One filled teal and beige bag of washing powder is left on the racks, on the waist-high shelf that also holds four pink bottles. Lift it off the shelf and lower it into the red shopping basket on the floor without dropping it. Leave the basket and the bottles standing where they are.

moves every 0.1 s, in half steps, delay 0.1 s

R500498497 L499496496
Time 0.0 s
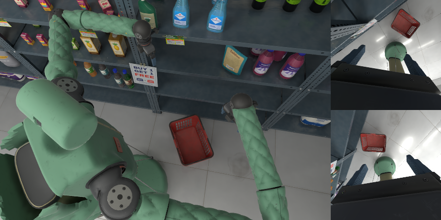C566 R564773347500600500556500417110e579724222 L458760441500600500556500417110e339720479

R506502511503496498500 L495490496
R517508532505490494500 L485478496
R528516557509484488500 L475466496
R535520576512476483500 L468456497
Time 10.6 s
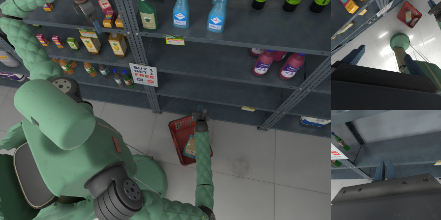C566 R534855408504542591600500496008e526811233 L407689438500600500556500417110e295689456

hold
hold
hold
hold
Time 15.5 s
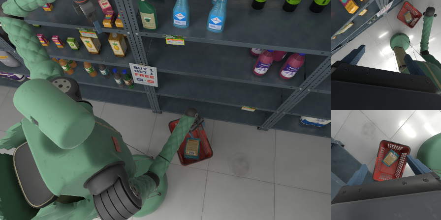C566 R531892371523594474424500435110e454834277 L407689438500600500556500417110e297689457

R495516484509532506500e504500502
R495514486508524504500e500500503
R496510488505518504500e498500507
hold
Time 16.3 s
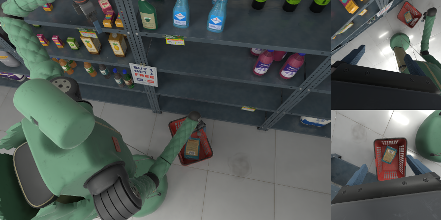C566 R530896368513596475411500454110e453834277 L407690438500600500556500417110e297689457

hold
R499500498 L499498496
R499504498 L499502496e496502495
R499510498e503512508 L499510496e495512496
R502518499e503522508 L499518496e498522497
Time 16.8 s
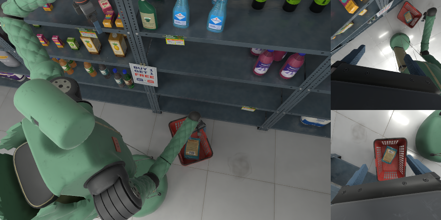C566 R530898368513596475411500454110e453835277 L407691438500600500556500417110e296690457

R502526499e503528508 L500526497e498528497
R499534498e504536505 L502532496e498536497
R499540498e504540505 L501538494e495540496
R499544498e502542506 L499544496e492540493
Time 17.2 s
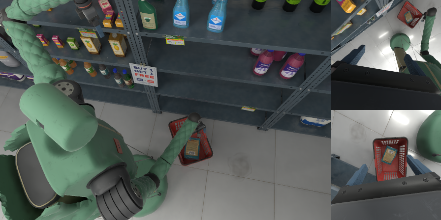C566 R530905368513596475411500454110e454842277 L407698438500600500556500417110e296698457

R500552497e503542508 L499552496e486540488
R499550498e503542508 L499550496e488540491
R500542497e503542508 L499542496e494540495
R500538500e502542506 L499538496e498542497
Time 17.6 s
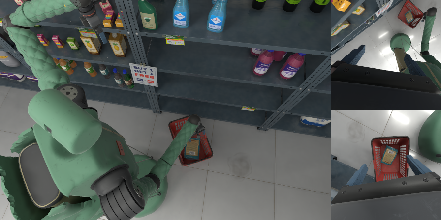C566 R530916368513596475411500454110e453851277 L407709438500600500556500417110e295706456

R500540497e504542505 L499538496e498542497
R499542498e504542505 L499540496e495542496
R499538498e504542505 L499538496e498542497
R500538500e502542506 L499538496e498542497
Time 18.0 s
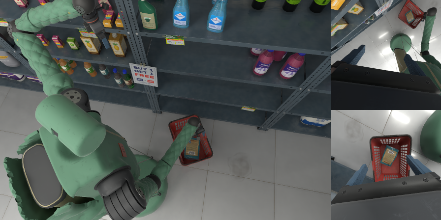C566 R530924368513596475411500454110e454860277 L407718438500600500556500417110e295715456

R502542499e502542506 L500542497e495542496
R500544497e502542506 L500542497e495542496
R499538498e504540505 L499536496e498540497
R499538498e504540505 L501536494e498540497
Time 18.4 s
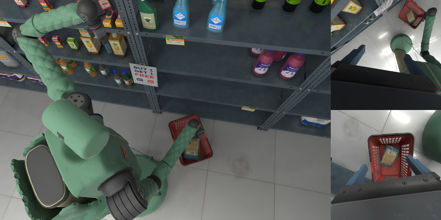C566 R530934368513596475411500454110e454869277 L407727438500600500556500417110e295724456

R500538500e502540506 L501536494e498540497
R500538500e502542506 L499538496e498540497
R499542498e502544506 L500542497e494542495
R500542497e502546503 L500542497e495544496
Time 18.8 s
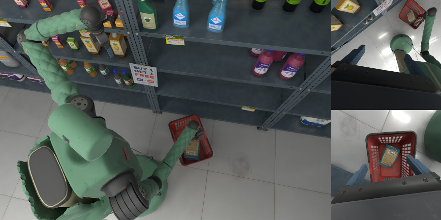C566 R530942368513596475411500454110e454878277 L407735438500600500556500417110e295733456

R500544497e504544505 L499542496e496544498
R500540500e504542505 L499540496e496542498
R499544498e502542506 L499542496e494542495
R500540500e502542506 L500540497e496542498
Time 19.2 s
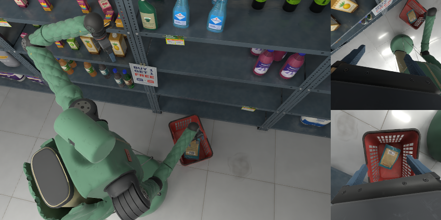C566 R530953368512596475411500454110e454887277 L407746438500600500556500417110e295742456

R500540500e504542505 L500540497e495540496
R500542500e504544505 L499542496e495542496
R500544497e502544503 L499542496e495544496
R499540498e501542504 L499538496e498542497
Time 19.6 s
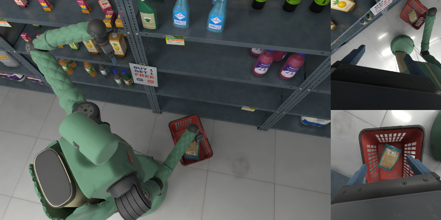C566 R530961368513596475411500454110e454896277 L407754438500600500556500417110e295751456

R499538498e501542504 L500538497e498540497
R500540500e502542503 L500540497e498542497
R502540499e502544503 L500540497e499544498
R502540499e502544503 L499538496e498544497
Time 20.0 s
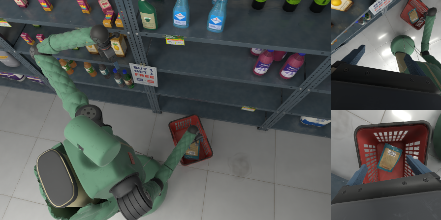C566 R530969368513596475411500454110e454905277 L407763438500600500556500417110e295760456

R499544498e501544504 L499542496e495542496
R499542498e502544503 L499542496e495542496
R499540498e502544503 L500540497e499544498
R500536500e502544503 L500534497e501546502
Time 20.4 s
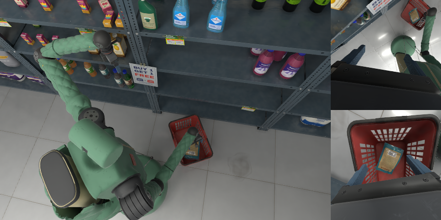C566 R530978368513596475411500454110e454914277 L407771438500600500556500417110e295769456

R500532500e502544503 L500530497e505548504
R500522500e502534503 L499522496e501536502
R500514500e502520503 L499514496e499520498
R500506500e501506504 L499504496e495506496
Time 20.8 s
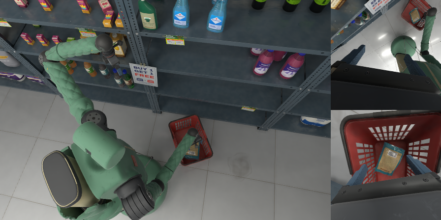C566 R530984368513596475411500454110e454921277 L407777438500600500556500417110e297777457

Le494500495
hold
hold
R500522497
R502546493502500499500 L500498497
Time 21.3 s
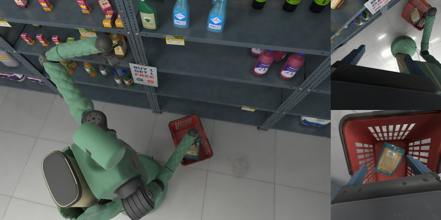C566 R530985368513596475411500454110e454922277 L406777438500600500556500417110e297777457

R502568483
R503578478e510502490
R504586469503500500500e515502486
R506586468e515502486
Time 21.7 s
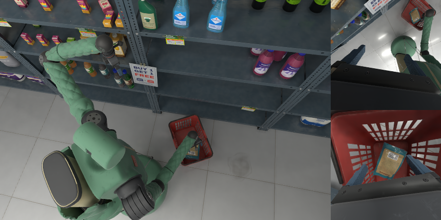C566 R531999365513596476411500454110e455922275 L407777438500600500556500417110e297777457

R506584468503498500500
R504584472
R503584478
R502586486
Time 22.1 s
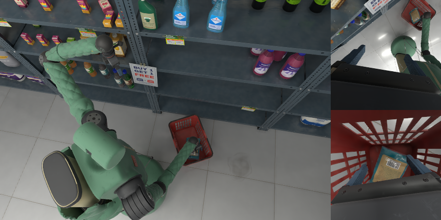C566 R532999359513596477412500453110e458922275 L407777438500600500556500417110e296777457

R502590493501500502500
R500588497
R500574500e539488536
R497564500
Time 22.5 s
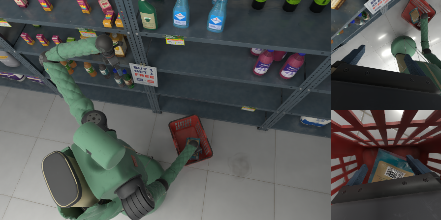C566 R532999357512596477412500453110e464920281 L407777438500600500556500417110e297777457

R499552498
R497544500503500498460
R499532496502500496460
R500520493504500495460
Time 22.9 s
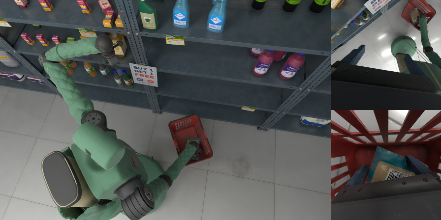C566 R532999358510597476412497453110e469918287 L406777438500600500556500417110e297777457

R501516494505500494460
R505514496506500491490
R506512498504502489490
R506512498504502489490
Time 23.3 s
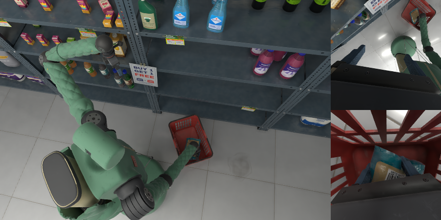C566 R532999358508597476412496453073e469918287 L406777438500600500556500417110e297777457

R503514498506500491490
R506510498506500491490
R504500499506502491490
R506486501504502489490
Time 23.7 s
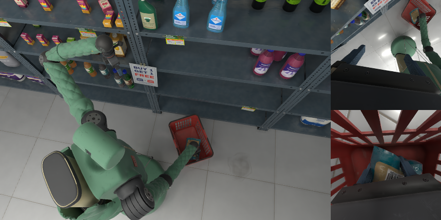C566 R531999357508597475412495453069e468918286 L407777438500600500556500417110e297778457

R504470502
R502456503504500492490
R500438507505496494490
R500424510504492495490
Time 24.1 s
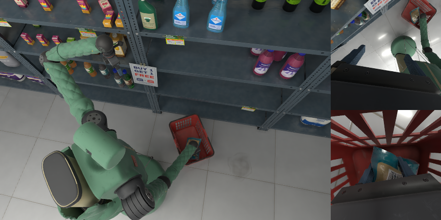C566 R532999358511597476412498453062e463920281 L407777438500600500556500417110e297778457

R497420512502488496490e479508466
R496416515502488499490
R494416519503486500490
R494422519503486500490
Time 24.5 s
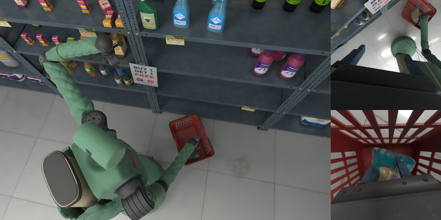C566 R531999361514597478416500446054e458922274 L407777438500600500556500417110e296777457

R493424520500484500490
R494426522500484500490
R494432522501486502490e502502493
R493444518501490502490
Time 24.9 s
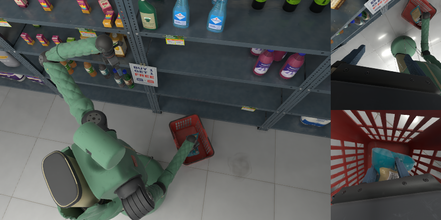C566 R530999365517596480423500437048e457922272 L407777438500600500556500417110e296777457

R494456515501494502490
R495464514503496500490
R498478507503498500490
R498488504500498500490
